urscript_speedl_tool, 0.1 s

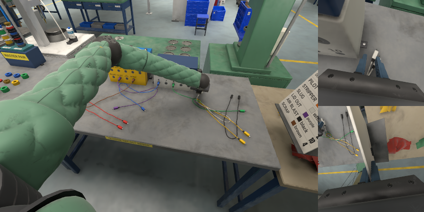R 682 292 429, -20 98 4, 96 20 -20, 4. L 267 643 797, 19 77 61, 96 -1 -29, 25. Base. Head 19 45. Camera 671, 0 71 71, 100 1 0

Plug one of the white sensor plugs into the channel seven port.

speedl(in_tool([0.000, 0.000, 0.000, 0.00, 0.00, 0.00]), a=5) # right
rq_move(255) # right
speedl(in_tool([-0.019, 0.030, -0.016, 0.00, 0.00, 0.00]), a=5) # left
rq_move(197) # left
set_base([0.000, 0.000, 0.00])
set_head([0.00, 0.00])
